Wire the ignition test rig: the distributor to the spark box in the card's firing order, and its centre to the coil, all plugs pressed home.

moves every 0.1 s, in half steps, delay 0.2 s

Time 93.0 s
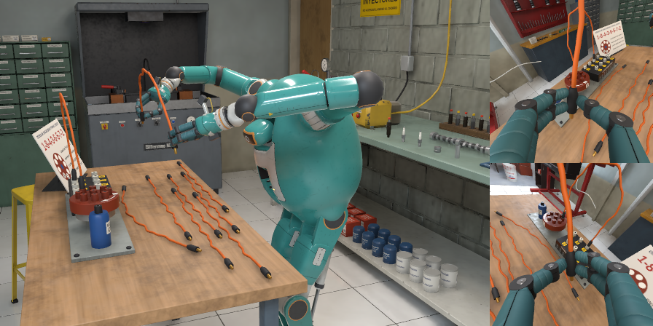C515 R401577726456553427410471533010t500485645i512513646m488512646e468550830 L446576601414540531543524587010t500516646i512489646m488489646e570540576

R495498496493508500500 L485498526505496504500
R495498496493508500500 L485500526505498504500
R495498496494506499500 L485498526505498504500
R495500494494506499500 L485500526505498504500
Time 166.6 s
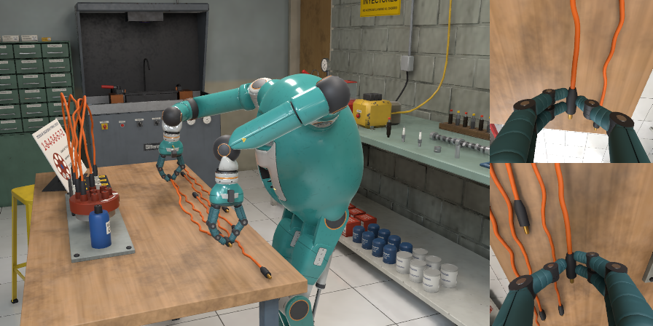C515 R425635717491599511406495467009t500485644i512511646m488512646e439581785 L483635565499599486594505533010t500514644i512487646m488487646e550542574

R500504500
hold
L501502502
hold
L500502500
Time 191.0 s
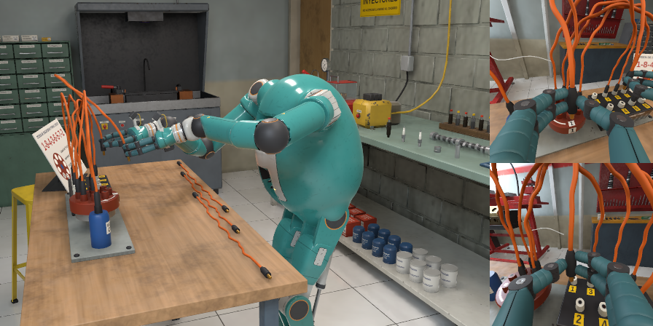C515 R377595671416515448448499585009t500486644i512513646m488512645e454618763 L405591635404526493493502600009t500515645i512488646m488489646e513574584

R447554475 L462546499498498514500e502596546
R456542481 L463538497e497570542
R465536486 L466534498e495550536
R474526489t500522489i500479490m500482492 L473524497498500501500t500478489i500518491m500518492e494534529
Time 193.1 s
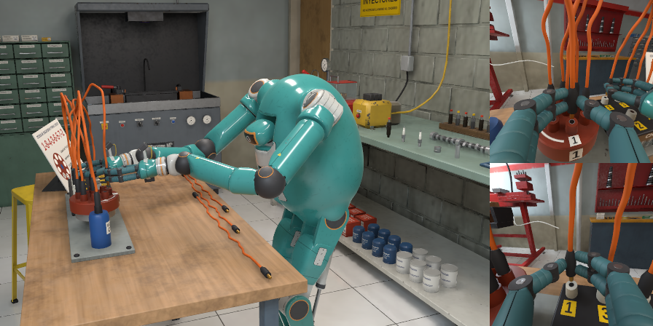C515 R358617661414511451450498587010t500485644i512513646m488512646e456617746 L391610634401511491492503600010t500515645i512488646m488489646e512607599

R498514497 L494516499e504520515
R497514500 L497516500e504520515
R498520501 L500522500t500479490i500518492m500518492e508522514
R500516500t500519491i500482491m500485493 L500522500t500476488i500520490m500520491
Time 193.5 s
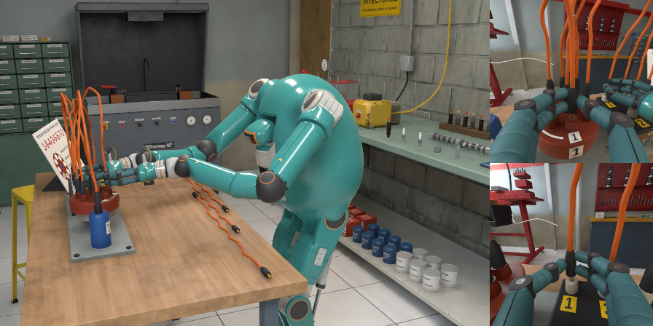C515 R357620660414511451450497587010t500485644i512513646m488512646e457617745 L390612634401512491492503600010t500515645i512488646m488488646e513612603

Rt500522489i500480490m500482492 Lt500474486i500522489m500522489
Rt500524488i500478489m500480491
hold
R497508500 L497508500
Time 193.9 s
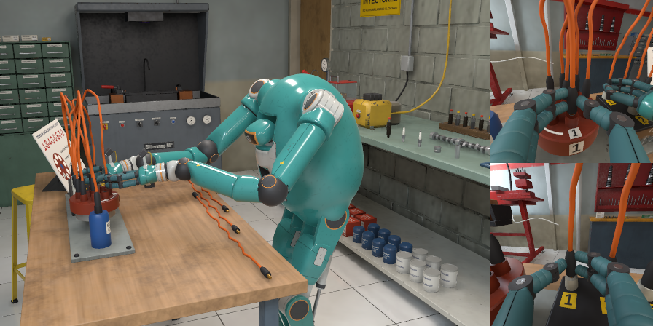C515 R357622660414511451450497587010t500485644i512512646m488512646e458618744 L390614634401512492492503600009t500515645i512488646m488488646e514614604

R497514500 L497514500
R498520501 L497520500e505518514
R498526501 L497524500e507524517
R497530500 L497528500e507522517
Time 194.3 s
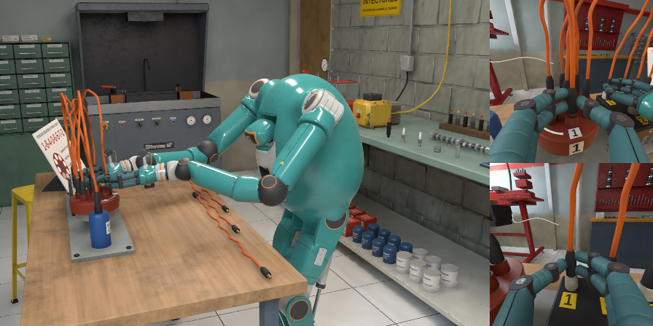C515 R357622660414511451450497587009t500486644i512512646m488512646e458618744 L390614634401511492492504600009t500515644i512488646m488488646e514614605

R496534501 L497532500e506520515
R496538501t500525486i500479490 L496530498e506520515
R497534500 L496530498e506520515
R497538500 L496534498e506518515
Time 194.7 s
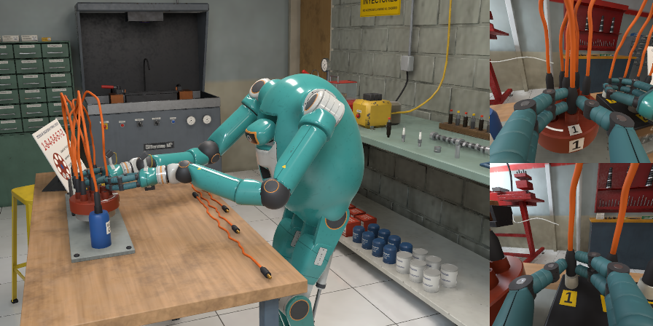C515 R357623660414510451450497587009t500486644i512513646m488512646e459618743 L390616634401510492492504600009t500515644i512488646m488488646e515618608

L496534498501498494500e504514509
R497534502 L496530498
R497514502 L496514498
R497496502 L496498498
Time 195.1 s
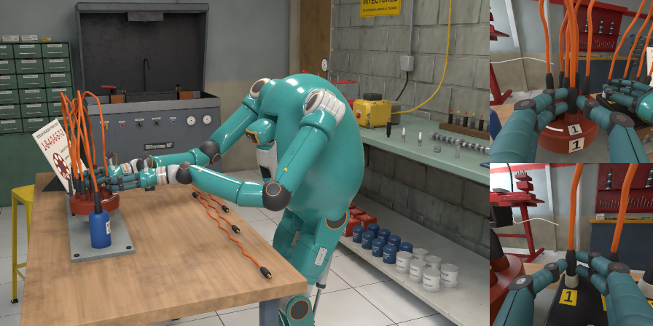C515 R357624660413509451450497587009t500486644i512513646m488513646e460618741 L390616635401509491492504600009t500515644i512488646m488488646e516621610

R498492501 L497494500
L497494500
R498498501 L499500498
R500504500t500519491i500483493m500484493 L499504498
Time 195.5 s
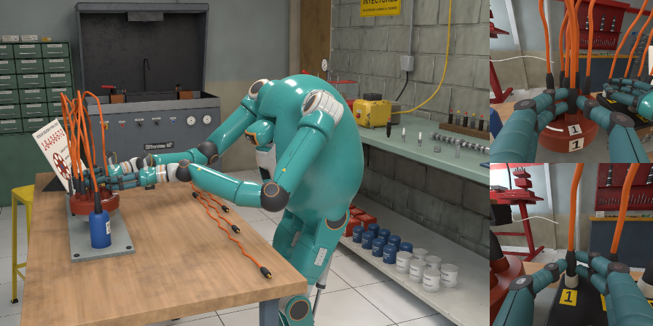C515 R357623660414511451450497587009t500486644i512513646m488512646e458619744 L390616634401512491491504600009t500515644i512488646m488488646e515620609

L499506498t500473485i500521490
Rt500522489i500481492m500482492
Rt500525487i500479490m500480491
hold
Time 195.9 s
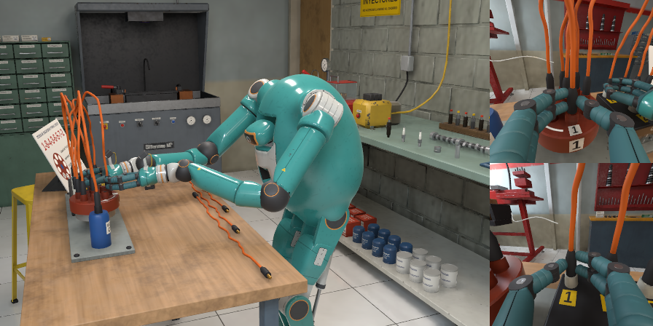C515 R357623660413511451451497587009t500486644i512513646m488512646e458619744 L390616634401512491491504600009t500515644i512488646m488489646e515620609

Rt500519491i500484493m500485493 Lt500479490i500516493m500517493
Rt500507497i500494498m500495498 Lt500493497i500506498m500506498
Rt500499500i500501500m500501500 Lt500501500i500499500m500499500
Rt500498500i500502500m500502500 Lt500502500i500498500m500498500
R500506500t500497500i500503500m500503500 L497506500t500502500i500497500m500497500
Lt500503500i500497500m500497500
hold
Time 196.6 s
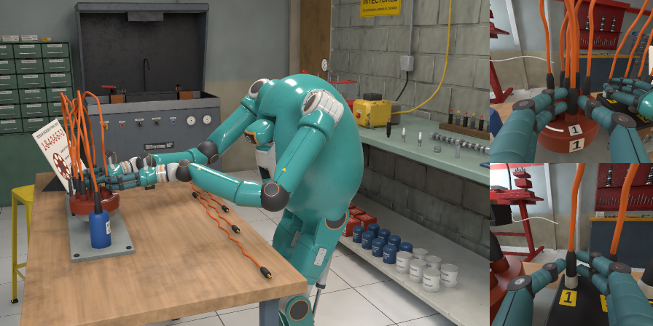C515 R357623660414511451450497587014t500484644i512515647m488515646e459618744 L390616634401512491491504600014t500518645i512486646m488487647e516620609

Ri500503500m500503500
R502504503t500498501 L504502502i500498500m500497500
R516498511 L520496503t500499500i500497500m500497500
R533492521t500498501m500502500 L538492501t500500501m500497500e526500478
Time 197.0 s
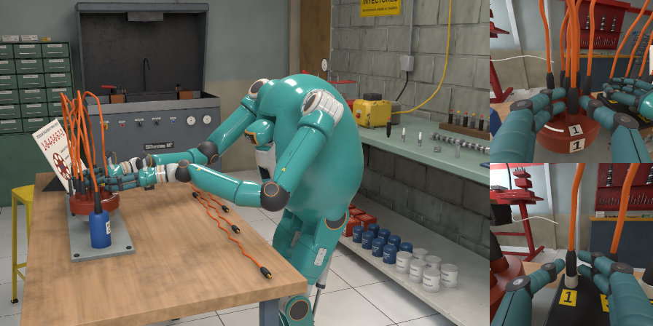C515 R357623660414511451450497587018t500482644i512518647m488517646e459618743 L390616634401512491491504600019t500520645i512484646m488484647e515620609

R554486530503498498500e508524564 L561488495498502497500
R566484536509494496500e502518580 L576484486494506492500
R566490536518488491500e490502587 L579492469491510484500
R558494532524484489500e476480582 L574496452486514478500
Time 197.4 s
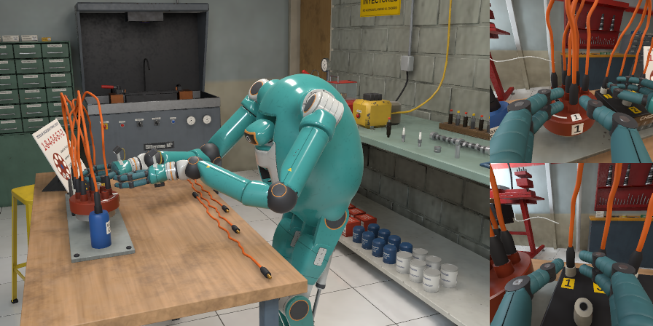C515 R366621666414513450450496586022t500480645i512519647m488519646e460622752 L400614634401514492492505600022t500520646i512481646m488481647e521620605

R554500530529482489500e470466577 L570502443485518474500
R551500529530480487500e468458568 L568504440484518472500
R551500529530480487500e468454561 L569504439483518473500
R551498529530482487500 L569502439481518471500
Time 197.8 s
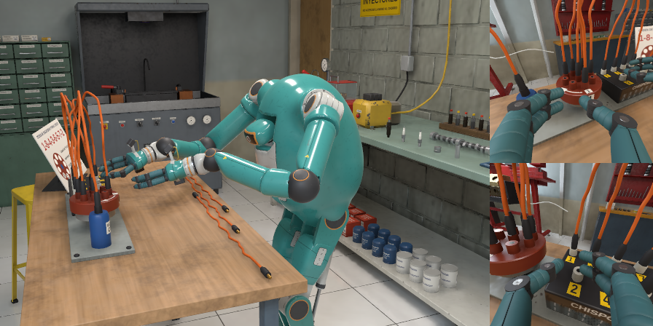C515 R379620673422529445439485578022t500480645i512519647m488520646e456620770 L417613624404529500505515599022t500520646i512481646m488481647e534606586

R550498528530482487500 L566502438484518472500
R550498528530480487500 L565502440484518472500
R551500529532480486500 L566502441484518472500
R550496528530482487500e476446528 L568502440484518472500
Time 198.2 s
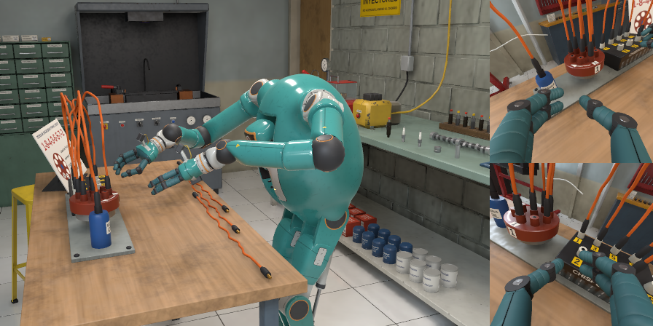C515 R391620679433548443427474564022t500480645i512519647m488520646e451610781 L432614610413549507522525595022t500520646i512481646m488481647e548580573

R550498528530482487500 L568504437483518473500
R550502528530482487500 L566508438483518473500
R550510528530482487500 L566514441484518472500
R549514526530482487500 L566520441484518472500
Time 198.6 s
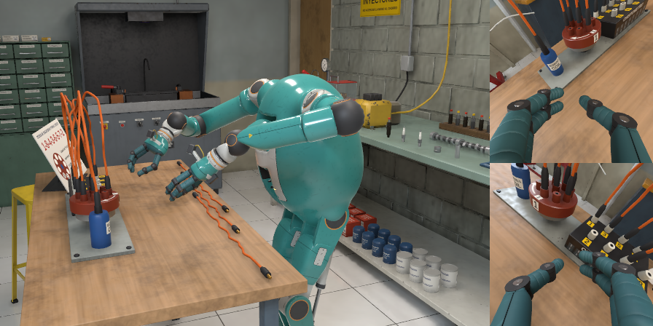C515 R403620686446566448417468546022t500480645i512519647m488520646e446600788 L448615597426567510539530587022t500520646i512481646m488481647e559557571

R549518526529482486500 L566524444484518472500
R552520526531480485500 L566526441484518472500
R552522526532480486500 L566528441483518473500
R551520525530482487500 L566528441483518473500
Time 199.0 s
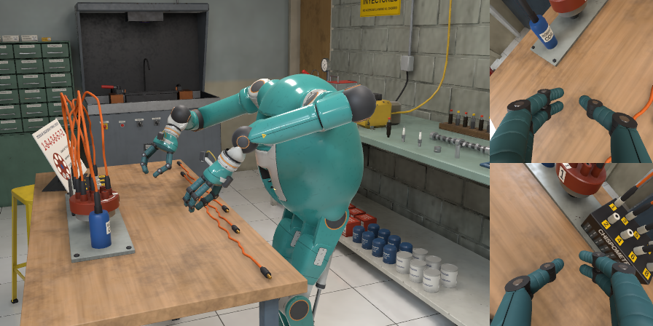C515 R414624692459581458409468526022t500480645i512519647m488520646e444594789 L463620584443582510556530577022t500520646i512481646m488481647e566548573

R552520526530482487500e490480490 L566526441483516473500
R551520525529482489500e490480487 L566526441481516471500
R551522525530482487500 L566528441481518471500
R551522525530482487500 L566528441484518472500
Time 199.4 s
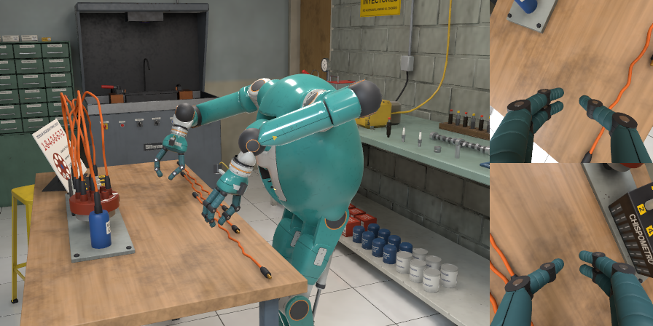C515 R426628698472592473404473505022t500480645i512519647m488520646e442589788 L478626571462592505571526565022t500520646i512481646m488481647e570545574

R552522526530482487500 L566526441483516473500
R552520526530482487500 L566526441483516473500
R552522524530482487500e485480474 L566528441483516473500
R549520523529484489500e483460473 L561528445484516475500
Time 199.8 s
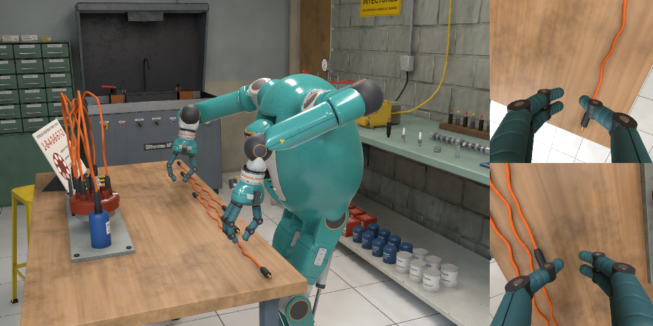C515 R438633705483598492403482486022t500480645i512519647m488520646e440587784 L494632557482598496584517552022t500520646i512481646m488481647e571545575

R539516519523486491500e485462476 L549522456487514480500
R527510513515490494500e493480483 L535514469491508484500
R515508506508496494500e496498491 L516508485494504492500
R504502502
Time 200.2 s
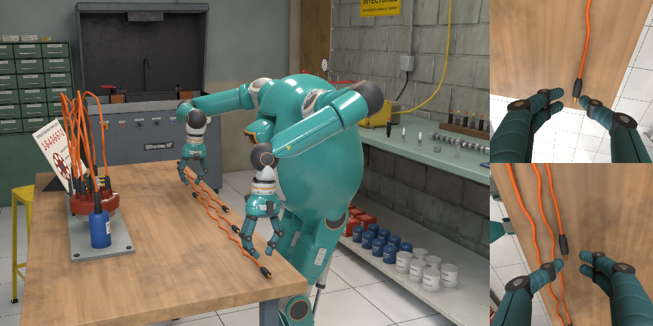C515 R447637710490599509404493472022t500480645i512519647m488520646e437581778 L506637547498599488591507541022t500520646i512481646m488481647e571546575

L500500500500500500500
hold
hold
hold
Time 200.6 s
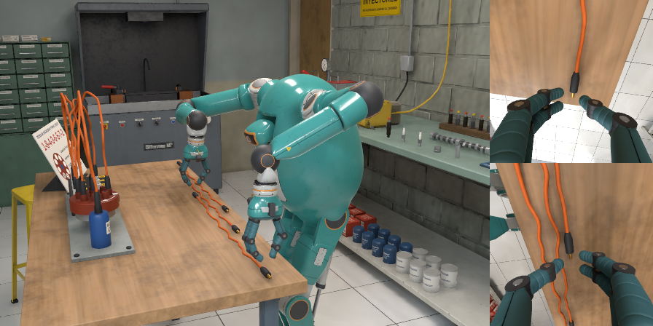C515 R448638710492599511404495471022t500480645i512519647m488520646e436581777 L508637545500599486591505540022t500520646i512481646m488481647e571546575

hold
R502502499
hold
R500500500
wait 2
R507510470501498502500t500498500i500502500m500501500 L501510504500502500500t500502500i500498500m500498500
R515522436501494502500 L500522510500506500500
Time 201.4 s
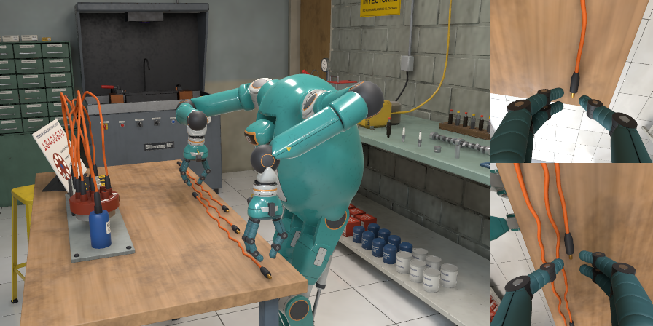C515 R448638710492599511404495471022t500480645i512519647m488520646e437581777 L508637545500599486591505540022t500520646i512481646m488481647e571546575

R521530420500492500500i500501500 L501530512500508500500
R519534421498492501500 L503528510500508500500
R510536450 L502520509500506500500
R499534481 L500512503
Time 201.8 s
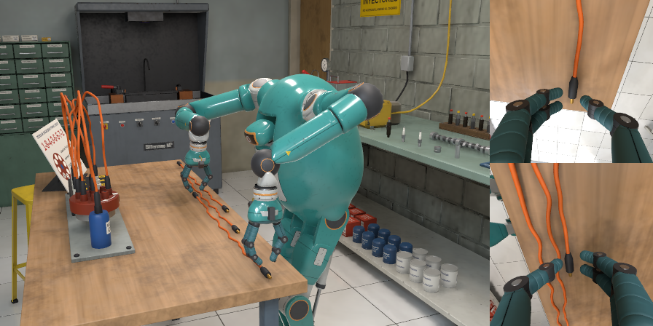C515 R451642699491599511405495468025t500478645i512521647m488520646e436585765 L508641547500599486593505537025t500522646i512479646m488479647e571547574

R487522500 L500510500
R483508507 L500514500
R480500520 L500512500
R480500530 L500510500
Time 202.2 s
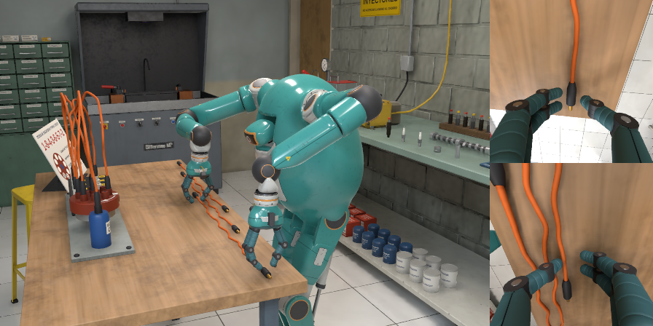C515 R452648693490599511406494466025t500478645i512521647m488521646e438589759 L508645548499599486594505534026t500522646i512479646m488479647e570549574

R483500535 L500506500
R485500536 L501506502
R485500536 L500506500
R487502532 L500508500
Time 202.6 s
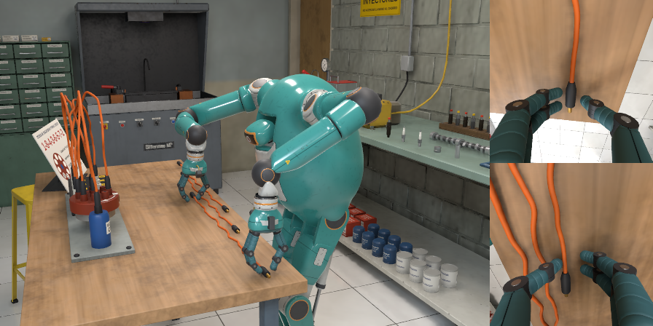C515 R448649698490599510406494466025t500478645i512521647m488521646e437588765 L508647548500599486594505534026t500522646i512479646m488479647e570550573

R495506524 L500510500
R501508514 L500512500
R502508506
Rt500498501
